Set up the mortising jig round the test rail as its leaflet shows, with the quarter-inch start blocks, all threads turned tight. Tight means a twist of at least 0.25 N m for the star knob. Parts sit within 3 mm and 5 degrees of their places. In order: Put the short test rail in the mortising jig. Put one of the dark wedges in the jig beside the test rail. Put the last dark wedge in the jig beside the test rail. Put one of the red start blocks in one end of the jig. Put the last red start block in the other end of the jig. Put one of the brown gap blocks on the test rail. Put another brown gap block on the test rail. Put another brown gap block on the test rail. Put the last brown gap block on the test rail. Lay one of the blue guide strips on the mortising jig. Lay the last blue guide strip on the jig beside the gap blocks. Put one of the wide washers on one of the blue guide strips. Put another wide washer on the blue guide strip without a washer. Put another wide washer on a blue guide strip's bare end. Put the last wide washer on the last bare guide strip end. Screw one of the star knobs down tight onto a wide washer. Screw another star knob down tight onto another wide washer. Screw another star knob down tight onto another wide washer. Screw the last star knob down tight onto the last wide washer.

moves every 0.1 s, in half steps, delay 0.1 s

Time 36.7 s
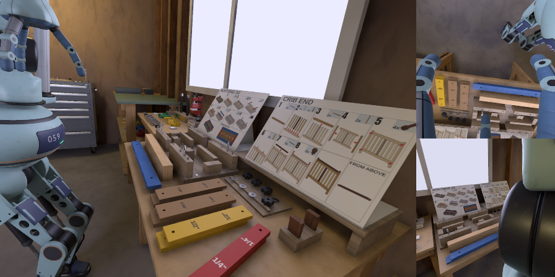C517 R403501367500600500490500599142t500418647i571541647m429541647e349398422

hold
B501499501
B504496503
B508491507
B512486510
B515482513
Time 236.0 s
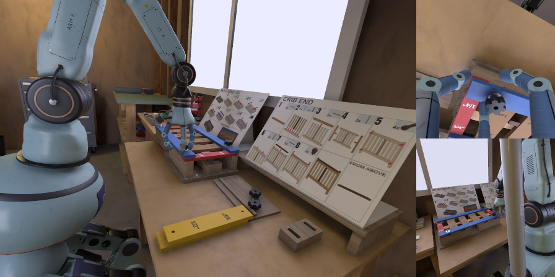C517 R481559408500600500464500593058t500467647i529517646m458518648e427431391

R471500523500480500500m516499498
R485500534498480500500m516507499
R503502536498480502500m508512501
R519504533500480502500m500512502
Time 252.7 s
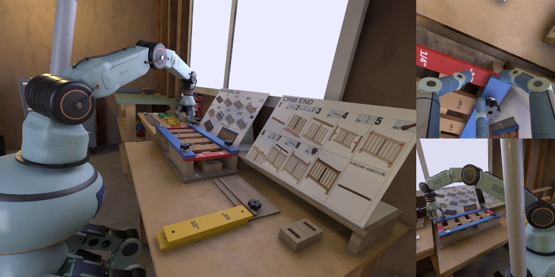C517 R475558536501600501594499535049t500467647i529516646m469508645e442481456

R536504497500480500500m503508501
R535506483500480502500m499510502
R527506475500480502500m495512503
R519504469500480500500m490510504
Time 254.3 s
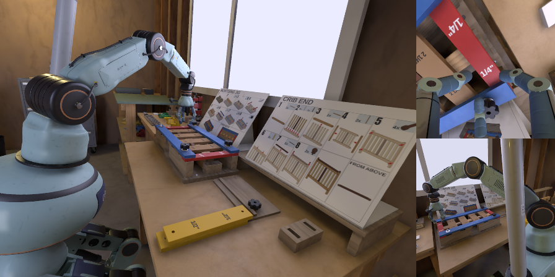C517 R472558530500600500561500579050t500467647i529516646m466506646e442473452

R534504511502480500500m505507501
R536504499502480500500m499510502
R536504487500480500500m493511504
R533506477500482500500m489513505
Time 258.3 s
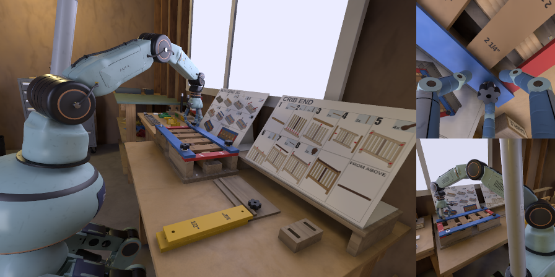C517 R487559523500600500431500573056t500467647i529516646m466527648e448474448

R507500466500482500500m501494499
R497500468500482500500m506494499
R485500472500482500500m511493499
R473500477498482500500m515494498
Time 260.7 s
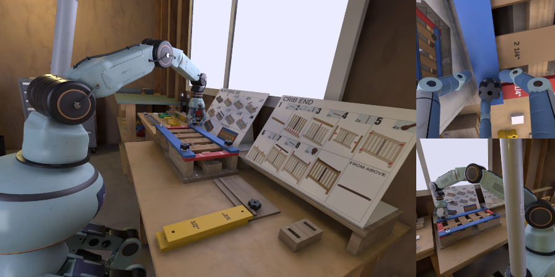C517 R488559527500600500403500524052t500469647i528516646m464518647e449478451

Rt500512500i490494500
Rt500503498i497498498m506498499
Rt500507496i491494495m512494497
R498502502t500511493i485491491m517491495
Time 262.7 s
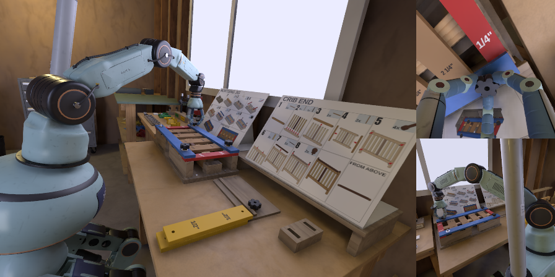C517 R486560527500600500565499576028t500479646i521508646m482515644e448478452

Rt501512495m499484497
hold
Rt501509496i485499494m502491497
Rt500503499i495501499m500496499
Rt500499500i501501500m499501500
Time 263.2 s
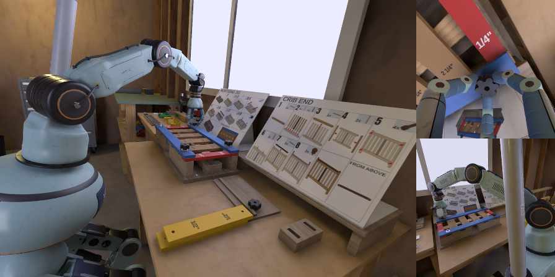C517 R486559527500600500565500576029t500479646i521507646m482515644e448478452

Rt500497500i502503500m497502500
Ri502503500m496502500
Rt500498499
Ri501502500m501499500
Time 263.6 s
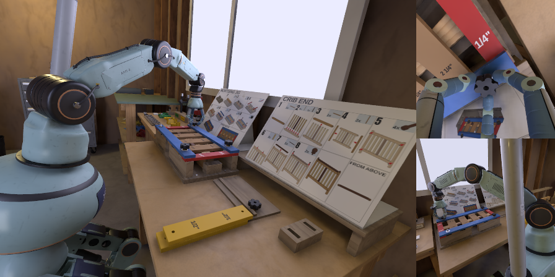C517 R486559528500600500566500575036t500474647i524509646m479517644e448478452

Rm503498500
R500496500
R502472496t500501500
R504452484
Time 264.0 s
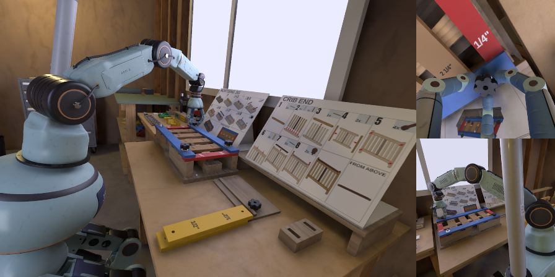C517 R486559528500600500566500575036t500473646i525510646m481516644e448478452

R514460448500504500500t500499500i500501500m499500500
R523478415500508500500t500498501i500503501m496499502
R529494397500510500500t500497501i500503501m495499502
R529502397500510500500i500503501
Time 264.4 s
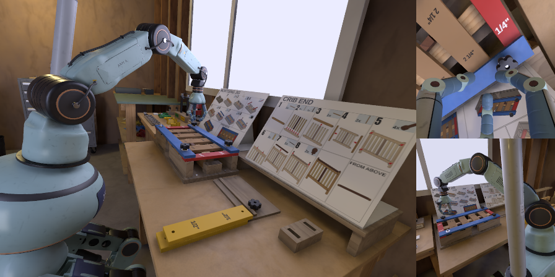C517 R490551514501600501569499572037t500473646i525512646m479515645e448467443

R529506397500510502500m497500501
R527508397498508502500
R527508395498508500500
R527508399498510500500
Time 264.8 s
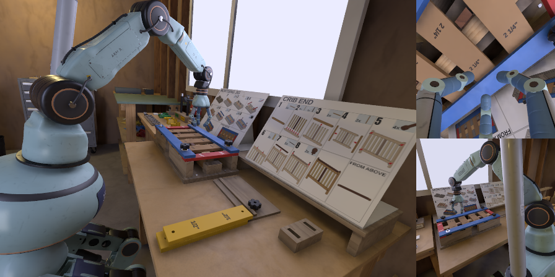C517 R496553491500600501574499567041t500471647i525514647m476515646e449455429

R529508399498510500500
R529508395498510500500
R529508397498508500500
R527508399498508500500
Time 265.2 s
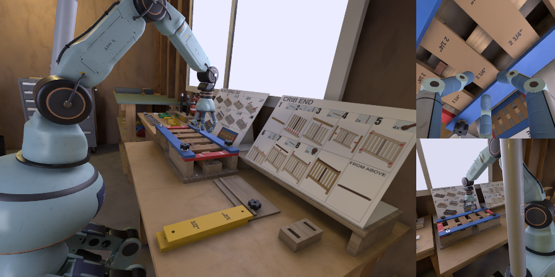C517 R502555468500600501579499561041t500471647i525514647m476515646e449447417

R529508397500510500500
R529508397500510500500
R527508399498508500500
R529508397498508500500
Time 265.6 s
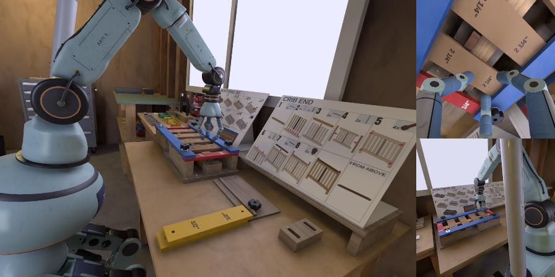C517 R508557445500600501583499556041t500471647i525514647m476515646e449443408

R529508397498510500500
R527510399498510500500
R527512399498510500500
R527516401498508500500
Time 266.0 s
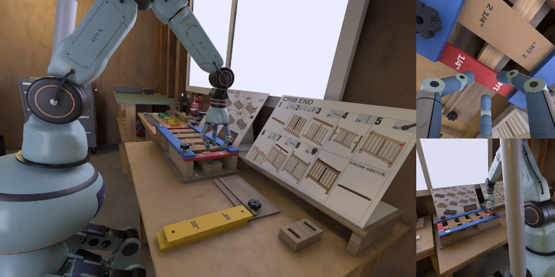C517 R514559422500600501587499550041t500471647i525514647m476515646e450442400

R527534405498508500500
R525552411498508500500
R522566419498508498500
R520572429498506498500
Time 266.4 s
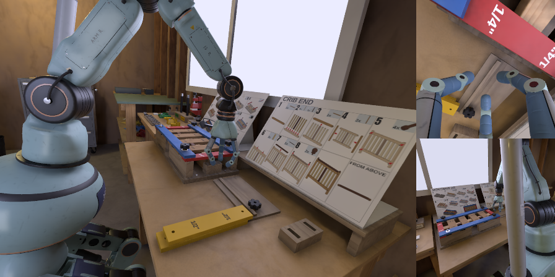C517 R520568401500600501590500544041t500471647i525514647m476515646e457445394

R518570434498506500500
R518564444
R513548468500504498500
R512530492500502498500
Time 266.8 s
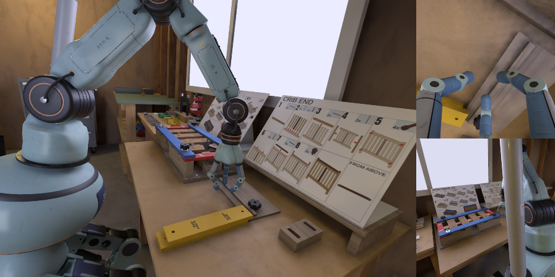C517 R524583388500600500591500541041t500471647i525514647m476515646e468453390

R520514509
R530504515
R536500517
R534500517m499501501
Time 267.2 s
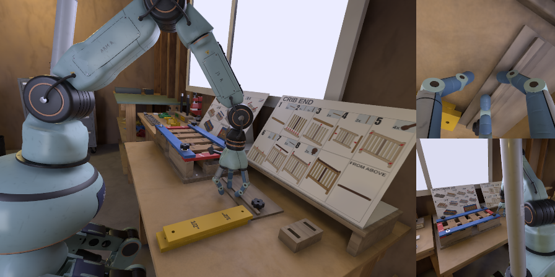C517 R529586390500600500592500540040t500471647i525514647m475514646e472457390

R518494509
R502486502
R498472500
R498464500
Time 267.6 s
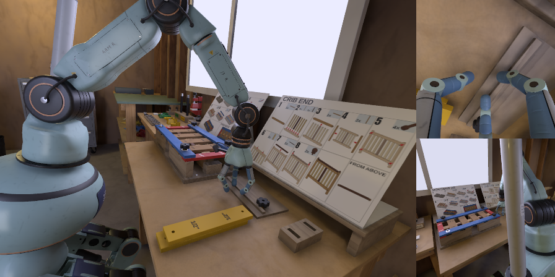C517 R532583391500600500592499540041t500471647i525514647m475515647e473458391

R500476500
hold
hold
hold
R504478496t500501500m501499500
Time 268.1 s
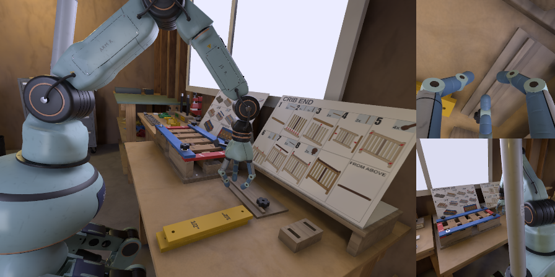C517 R532579391501600500592499540041t500471647i525514647m475515647e470455391

R514460488500502500500
R539474467500506500500
R562500448500508500500
R572512440500508500500
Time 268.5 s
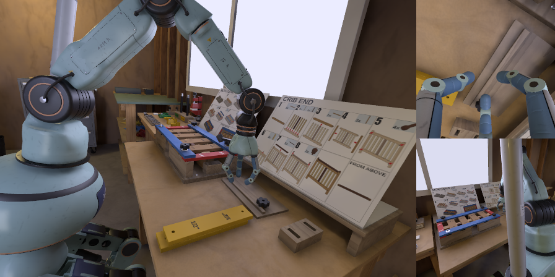C517 R536574388501600500592499538040t500472647i525514647m475514647e470455389

R570514442500508500500
R551518457500506500500
R533520471498504498500
R514512486498502498500
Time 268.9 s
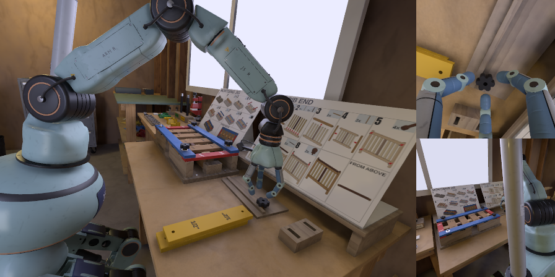C517 R550577376500600501594500533040t500472647i525514647m475514647e479465383

R504504496
hold
hold
R500512502
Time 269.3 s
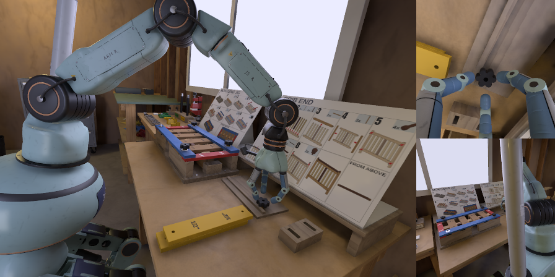C517 R552579374501600500595499532040t500472647i525514647m475514647e481467382

R500522502
R500524500
R500520500
R500512500
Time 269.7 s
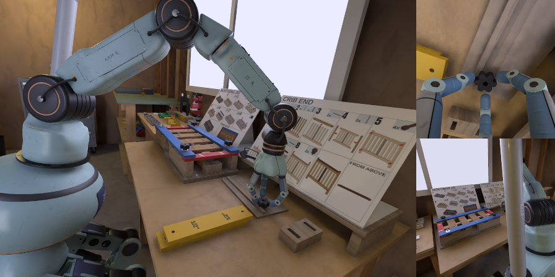C517 R552582374501600500595500532040t500472647i525514647m475514647e482469382

hold
hold
Rt500512500i489494500m511494500
Rt500503499i495498498m505497498
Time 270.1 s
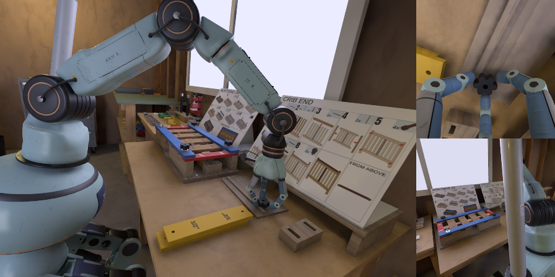C517 R552584374501600500595499532039t500473647i524514647m476514647e482469382

Rt500504499i496498499m505498499
Rt500503499i497498499m504498498
Rt500508498i493496498m508495497
Rt500510497i488493495m512493495
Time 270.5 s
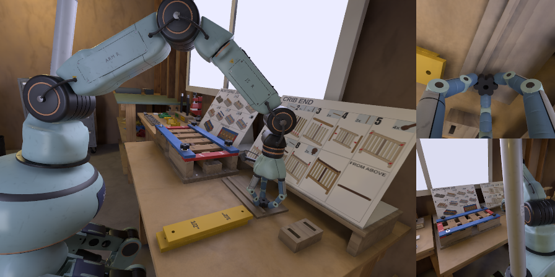C517 R552584374501600500595499532028t500478647i520511647m481511647e482469382

R500488500t500510496i488493494m512492494
R498464502m512492495
R488452514
R471454533500496500500i489494495
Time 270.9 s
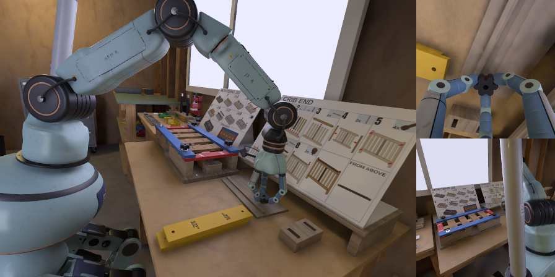C517 R552579375501600500595499532027t500479646i519511646m481511647e481467382

R456460553500492500500
R444462566500492500500
R438460574500490502500
R436460574500490502500
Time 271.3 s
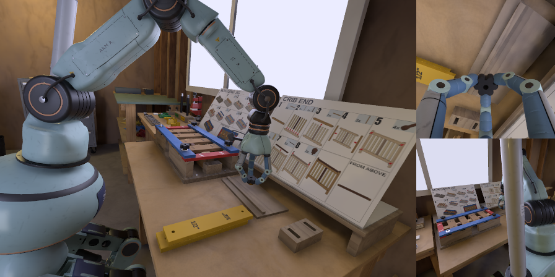C517 R541570387501600500593499537027t500479646i519511646m481511647e472457387

R436462574502490502500
R436462574502490502500
R436464576500490502500
R438468576500490502500
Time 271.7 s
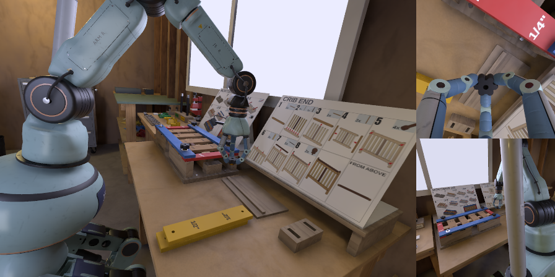C517 R527561404501600500590499544027t500479646i519511646m481511647e460447394

R436472578502490500500
R434476576502490500500
R432478578500490502500
R434482578500490502500
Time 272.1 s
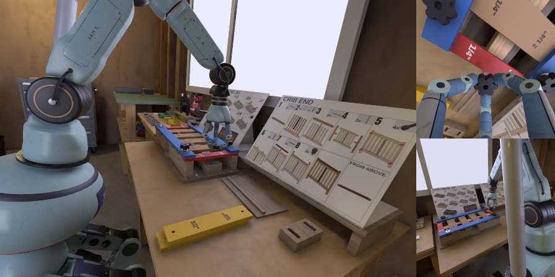C517 R513555421501600500586499551027t500479646i519511646m481511647e449440398

R436484578502490502500
R434486578502490502500
R434488578500490502500i489493495m511492494
R432492580500490502500
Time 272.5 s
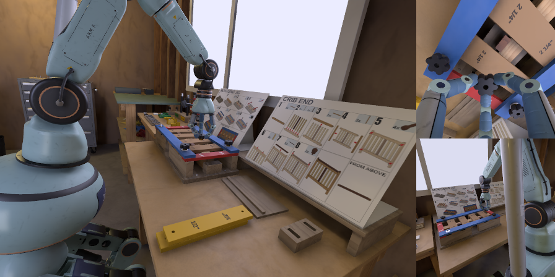C517 R498552438501600500582499558027t500479646i519511646m481511647e441437401

R434496580502490500500
R434498580502488500500
R434498580502488502500
R432498582502490502500
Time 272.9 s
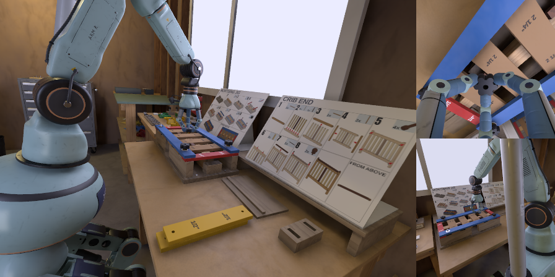C517 R483551456501600500577499564027t500479647i519510646m481511647e436436404

R432498580502490502500
R432500580502490502500
R434500578502490502500
R434500578500490500500
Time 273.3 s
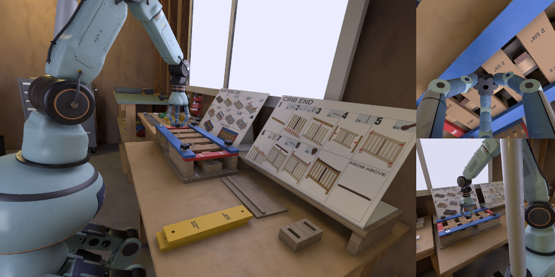C517 R468551474501600500572499570027t500479647i519510646m481511647e434438411

R434500580500490500500
R434500580502490502500m510491495
R436498578502488502500
R434498578502488502500
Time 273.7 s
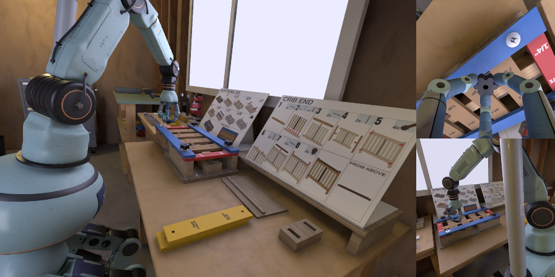C517 R453551492500600500566500575027t500479647i519510646m481510647e432441420

R444506566502492500500
R461518547502494500500
R477518525
Ri490493496
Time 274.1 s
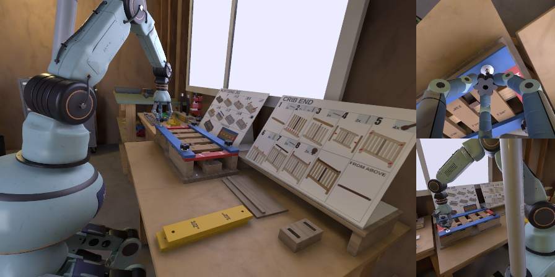C517 R442553505501600500561499579027t500479647i519510646m481510647e429446430

hold
hold
hold
R500508500500500502500
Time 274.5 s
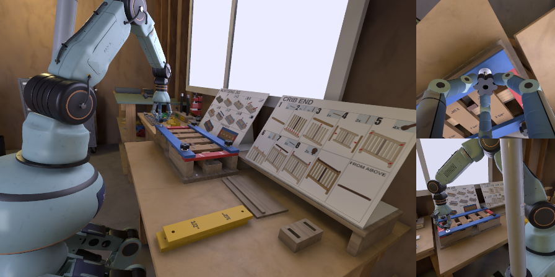C517 R442553505500600501561499579027t500479647i519510647m481510647e429446431

R500516500498500502500
R502520500
R502520500500508500500
R500514500500546500500
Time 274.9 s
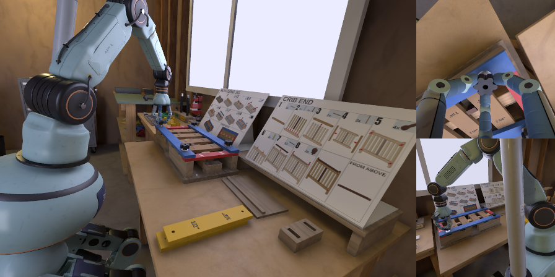C517 R442557505499600500562500579027t500478647i519510647m481510647e430447433

R500506500500586500500
R500502500500604500500
R500502500500602500500
R500502500498564500500
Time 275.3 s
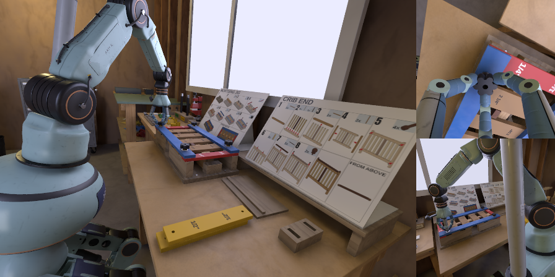C517 R442558505499600501596501528027t500478647i519510647m481510647e430448433

R500502500498524500500
R500502502500504498500
hold
hold
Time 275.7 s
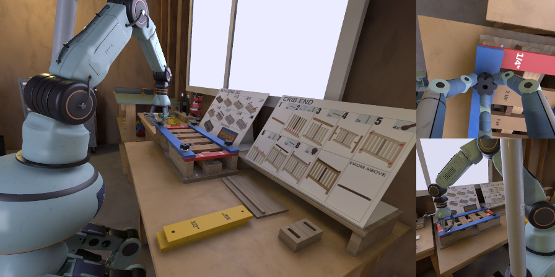C517 R442558505500600500600500509027t500478647i519510647m481510647e430448433

R500502504t500508497i493496497m507494497
R498502506t500503499i497498499m503498499
R496504508t500499500i501500500m499501500
R494504508t500496500i504501500m498502500
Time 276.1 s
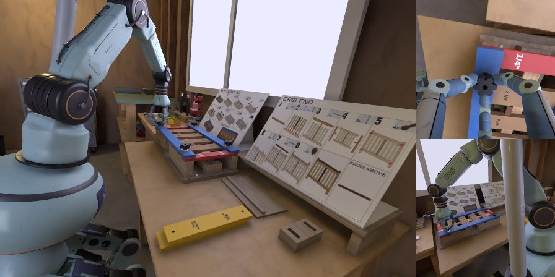C517 R442558505500600500600500510028t500478647i518511647m480510647e430448434

R494504510t500494500i506502500m497502499
R494504510t500489500i511506500m492505499
R494502508502500500500t500492500i508505500m494505499
R494502506i505503500m495505499
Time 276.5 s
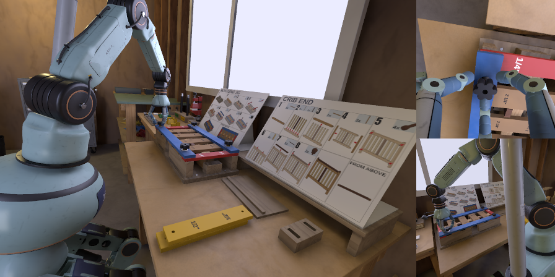C517 R441558507500600500600500510045t500469647i526514647m472515647e429449435

R482500499500492500500i501501500
R470500495500484500500
R466500501500482500500m501500500
R466500507500482500500m502496500
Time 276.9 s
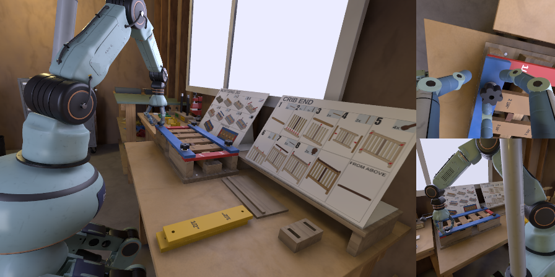C517 R436558507500600501599500517055t500467647i529516647m467522646e428448435

R469500517500482500500m505494500
R473500527500482500500m509493499
R487500534500480500500m512494499
R505500536502480500500m515496498
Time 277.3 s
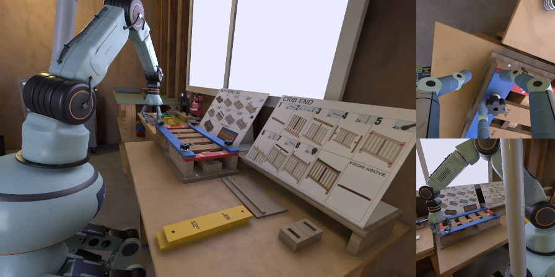C517 R430558511500600500595500530054t500467647i529516647m463515647e425449437

R523502529502482500500m514502498
R534502515500482502500m509505499
R534502497500480502500m504508501
R533504483502480500500m500508502
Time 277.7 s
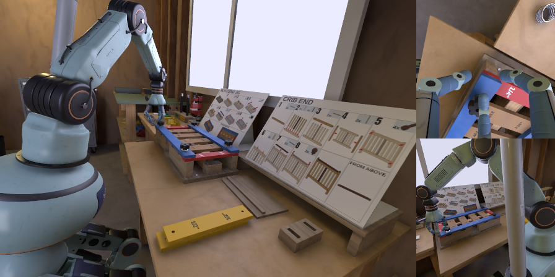C517 R434558515500600500590500543044t500467647i529516647m479510644e426452440

R527504475502482500500m496508503
R519502469500480500500m492507503
R507502464500482500500m491506503
R495500464500482500500m491503502
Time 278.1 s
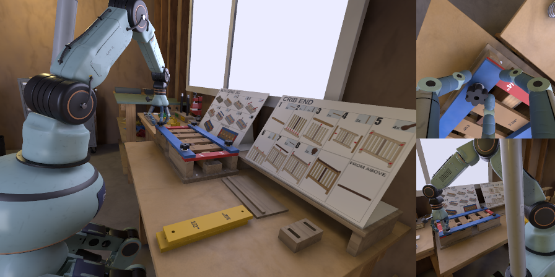C517 R439558510500600501583499556047t500467647i529516647m480521646e429450437

R483500467498482500500m491500501
R475500473498482500500m493496501
R469502481500482500500m496493500
R466502491500484500500m500490499
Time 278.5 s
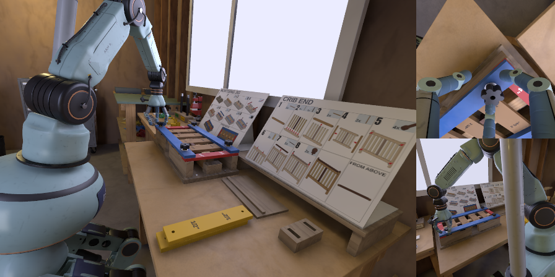C517 R436558504501600501574499567057t500467647i529516647m467528648e428447433

R464500505500482502500m505489499
R466500515500482502500m509488498
R477500525500482500500m511491498
R491500534500480500500m511494498
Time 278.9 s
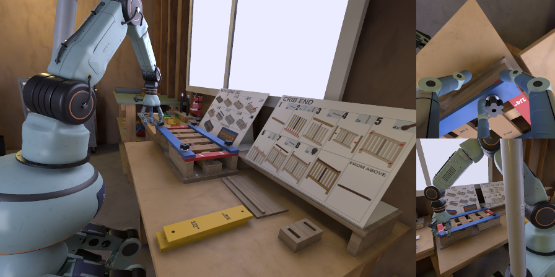C517 R428559504500600501565499576055t500467647i529516647m462513647e425446433

R511500534500480500500m512499498
R527502527500482500500m507504500
R534502511500482502500m502508501
R536502497500480502500m496510503
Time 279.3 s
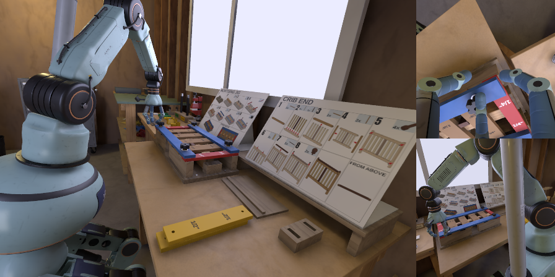C517 R431558510500600500554500584042t500467647i529516647m480504642e425449437

R534504487502480500500m491512504
R531506477500482500500m487512505
R523504469500482500500m482510506
R513502462500482500500m484506504
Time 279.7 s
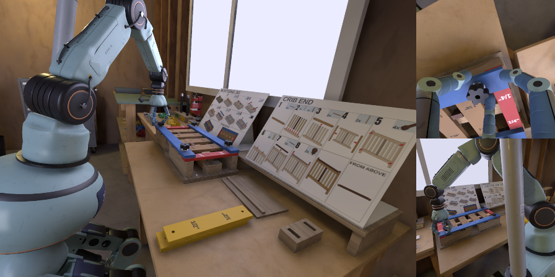C517 R437559507500600501541499591047t500467647i529516647m480521645e428448435

R501502462498482500500m488501503
R489502466498482500500m493498501
R479500473500484500500m498494500
R471500479500482500500m502492499
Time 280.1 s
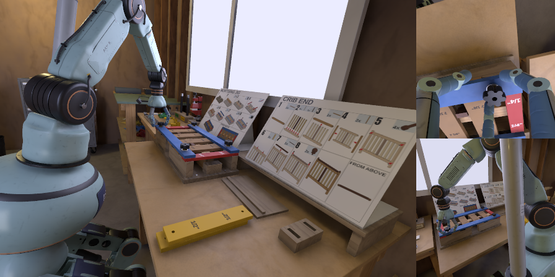C517 R437559500500600501527499596059t500467647i529516647m463528648e428445430

R466500489500482502500m506489499
R464500501498482502500m511489498
R469500519500482500500m515491498
R481502533500482500500m517497498
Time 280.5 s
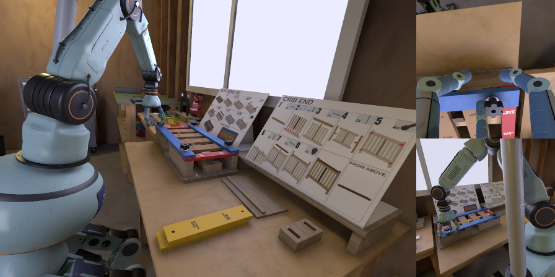C517 R430559498500600500514500599056t500467647i529516647m460511647e426443429

R499502536500480502500m515504499
R517502535500480502500m508509500
R529504525500480500500m501511502
R534504515500480500500m494510503
